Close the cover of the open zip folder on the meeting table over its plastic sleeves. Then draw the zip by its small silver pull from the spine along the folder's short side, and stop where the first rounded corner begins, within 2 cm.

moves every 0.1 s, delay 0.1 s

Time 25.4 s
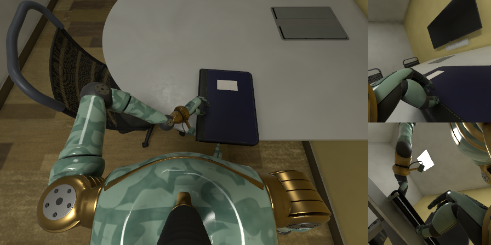C568 R530640274519525595499403525029t513511604i513568605m506537562e567621222 L523635317563576512466541415015t513474604i518447606m504447605e446578297

R479508499503485502500
R478507500503486502500
R478504503503487502500 Lt488514500
R480502505503489501500e494503506
R484501505502492501500
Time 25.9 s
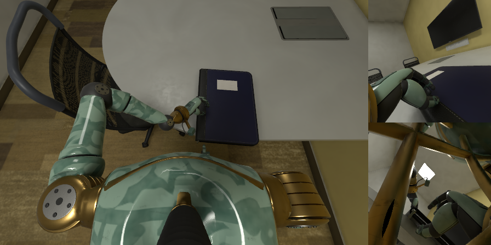C568 R519643274494519598498402519029t513511604i513568605m506537562e565623226 L523635317564576512466542415015t513474604i518447606m504447605e445578297

R489501503501495501500 L498505500
hold
R498500501
hold
hold
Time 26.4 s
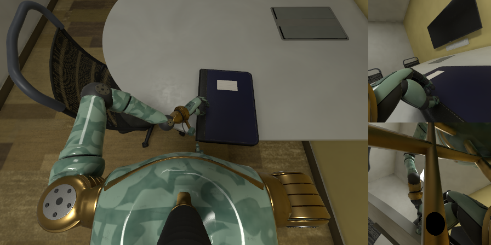C568 R513643276485517597497401517029t513511604i513568605m506537562e563624228 L523635317564576512466541415015t513475604i518447606m504447605e446578297

R500501504
R500501509
R501500513 Lt488513500
R501500515
R501500516
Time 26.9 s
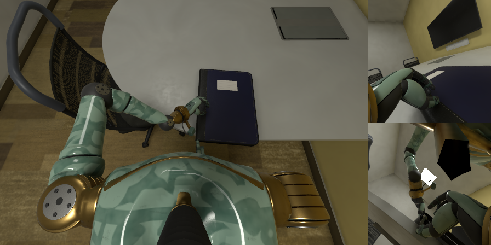C568 R514643280485517597497401517029t513511604i513568605m506537562e563624229 L524635317564576512466541415015t513475604i518447606m504447605e446578297

R500500515
R500498511
R499497505 Lt488512500
R499496499
R499496494
